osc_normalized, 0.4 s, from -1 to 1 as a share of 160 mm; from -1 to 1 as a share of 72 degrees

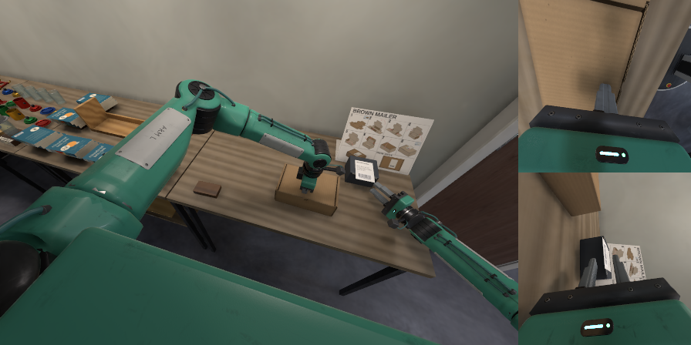R 683 -306 81, 74 67 -8, 6 5 100, 30. L 586 -32 89, 3 1 -100, -100 5 -3, 0. Base. Camera 128 21 711, 61 18 -77, 29 -96 0

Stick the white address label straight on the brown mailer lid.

[-0.002, 0.000, 0.002, 0.000, 0.000, 0.000, 0.45, 0.004, 0.002, 0.170, 0.000, 0.000, 0.000, 1.00, 0.000, 0.000, 0.000]
